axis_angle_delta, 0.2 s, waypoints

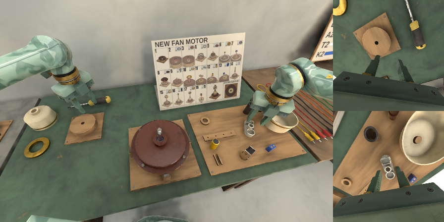R 509 -311 64, 1 0 -100, -30 -95 0, 39. L 489 349 103, -2 -3 -100, 93 -37 0, 47. Base. Head 6 50. Camera 163 7 495, 64 6 -77, 10 -100 0

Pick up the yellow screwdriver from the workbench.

right position: 0.0 0.0 0.0
left position: 4.8 0.9 -2.0; rotation: -0.03 0.00 1.00 17.3
base: 0.0 0.0 0.0
head: 0.1 0.0
